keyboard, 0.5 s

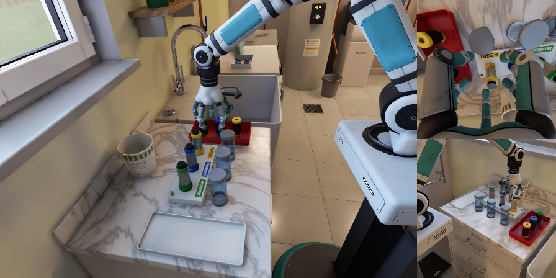R -22 471 759, 0 100 0, -95 0 -30, 79, tips 0 -50 146, 47 -13 147, 24 37 146, -30 38 146, -46 -12 147. Base. Camera 650, -5 59 81, 100 8 0

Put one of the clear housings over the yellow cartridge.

> d48 f15 s5 e5 thumb 0 1 0 index -1 -1 0 middle 1 0 0 ring 1 0 0 little 2 -1 -1
